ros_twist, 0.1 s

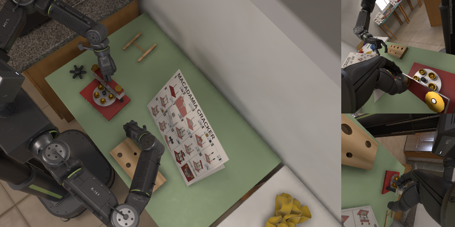R 380 -247 155, 58 41 -71, -66 74 -11, 44, tips 13 11 104, 20 67 106, 5 68 106, -8 34 55, -18 32 50. L 426 7 187, 0 2 -100, 39 92 2, 26, tips 14 -20 105, 19 -58 106, 5 -58 106, -9 -36 47, -18 -35 43. Base. Camera 155 -612 1550, 25 21 -94, 74 -67 4

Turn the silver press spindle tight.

right_twist: {linear: {x: -0.003, y: 0.003, z: 0.002}, angular: {x: 0.00, y: 0.00, z: 0.00}}
right_gripper: {position: 0.044}
right_thumb: {thumb_x: 0.000, thumb_y: 0.000, thumb_z: 0.000}
right_index: {index_x: 0.000, index_y: 0.000, index_z: 0.000}
right_middle: {middle_x: 0.000, middle_y: 0.000, middle_z: 0.000}
right_ring: {ring_x: 0.000, ring_y: 0.000, ring_z: 0.000}
right_little: {little_x: 0.000, little_y: 0.000, little_z: 0.000}
left_twist: {linear: {x: -0.004, y: -0.001, z: 0.005}, angular: {x: -0.03, y: 0.01, z: 1.10}}
left_gripper: {position: 0.031}
left_thumb: {thumb_x: 0.000, thumb_y: 0.000, thumb_z: 0.000}
left_index: {index_x: 0.000, index_y: 0.000, index_z: 0.000}
left_middle: {middle_x: 0.000, middle_y: 0.000, middle_z: 0.000}
left_ring: {ring_x: 0.000, ring_y: 0.000, ring_z: 0.000}
left_little: {little_x: 0.000, little_y: 0.000, little_z: 0.000}
cmd_vel: {linear: {x: 0.000, y: 0.000}, angular: {z: 0.00}}
